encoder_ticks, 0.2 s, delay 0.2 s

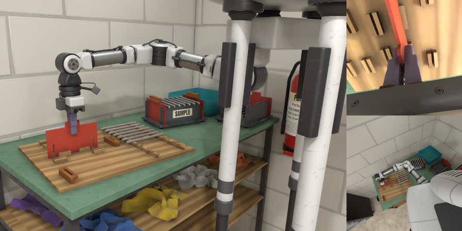R joints -22 99 -96 85 99 -85 4, 492 521 93, 0 0 -100, -98 -21 0, 4. Torso joints 687. Base. Camera -523 687 413, 85 -46 -26, -47 -88 2
1798,3173,961,3012,3178,1077,2089,4,687,0,0,2048

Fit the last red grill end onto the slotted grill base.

1802,3188,982,3012,3190,1056,2088,0,687,0,0,2048
